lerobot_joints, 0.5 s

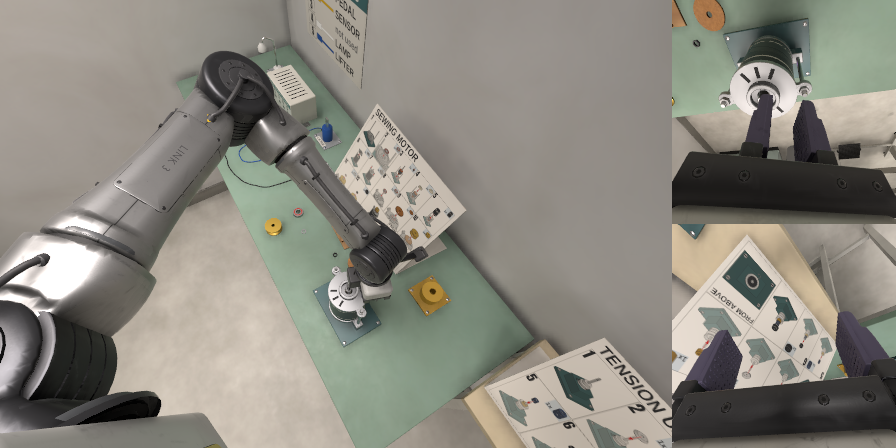R joints -22 46 25 118 52 -94 138, 326 -512 1108, 18 1 -98, -71 69 -13, 94. L joints 86 34 -123 115 70 -60 -127, 405 145 1074, 0 0 -100, -57 -82 0, 24. Torso joints 600. Base. Head 45 61. Camera 206 46 1731, 34 34 -88, 71 -71 0
{"right_j1.pos": -21.8, "right_j2.pos": 46.1, "right_j3.pos": 24.9, "right_j4.pos": 117.6, "right_j5.pos": 51.7, "right_j6.pos": -94.0, "right_j7.pos": 137.8, "right_grip.pos": 100, "left_j1.pos": 85.9, "left_j2.pos": 33.8, "left_j3.pos": -123.0, "left_j4.pos": 115.1, "left_j5.pos": 69.9, "left_j6.pos": -60.1, "left_j7.pos": -127.3, "left_grip.pos": 25, "t1.pos": 600.2, "forward.pos": 0.0, "left.pos": 0.0, "turn_left.pos": 0.0, "pan.pos": 45.1, "tilt.pos": 61.1}

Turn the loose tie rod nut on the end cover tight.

{"right_j1.pos": -21.8, "right_j2.pos": 46.1, "right_j3.pos": 24.9, "right_j4.pos": 117.6, "right_j5.pos": 51.6, "right_j6.pos": -94.0, "right_j7.pos": 137.8, "right_grip.pos": 100, "left_j1.pos": 82.5, "left_j2.pos": 39.2, "left_j3.pos": -117.0, "left_j4.pos": 111.8, "left_j5.pos": 71.2, "left_j6.pos": -63.3, "left_j7.pos": -86.5, "left_grip.pos": 25, "t1.pos": 600.5, "forward.pos": 0.0, "left.pos": 0.0, "turn_left.pos": 0.0, "pan.pos": 45.0, "tilt.pos": 61.1}
